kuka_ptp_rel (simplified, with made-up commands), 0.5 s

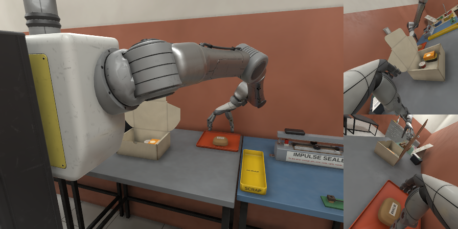R joints 85 46 -136 45 8 65 61, 736 -298 888, 2 0 -100, -2 100 0, 94, tips 10 -4 134, 25 106 136, 7 106 135, -11 107 131. L joints 4 71 -14 134 66 -41 4, 522 295 949, 22 -21 -95, -68 66 -30, 104, tips 9 10 133, 25 -112 135, 6 -113 135, -12 -114 131. Torso joints 724. Base. Camera -300 -426 1265, 90 35 -28, 35 -94 -2

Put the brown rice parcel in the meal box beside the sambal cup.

R: PTP_REL {A1 -3.39, A2 -1.80, A3 2.57, A4 -5.37, A5 -1.57, A6 2.26, A7 -0.10}
R: GRIP(93.4)
L: PTP_REL {A1 0.12, A2 -0.03, A3 -0.08, A4 -0.09, A5 0.05, A6 -0.04, A7 -0.03}
L: GRIP(103.3)
